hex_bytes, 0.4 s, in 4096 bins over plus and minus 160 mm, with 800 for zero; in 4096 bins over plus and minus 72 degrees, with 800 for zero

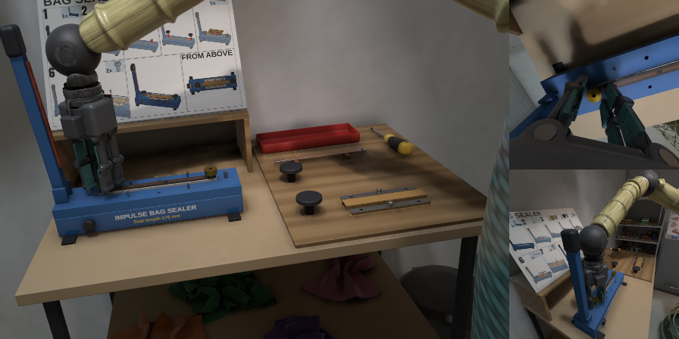R -307 342 802, 0 100 0, 90 0 -44, 33. Base. Camera 435, -3 40 92, 100 7 0

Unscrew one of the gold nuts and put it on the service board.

7F98028038078024BCFFF800800800
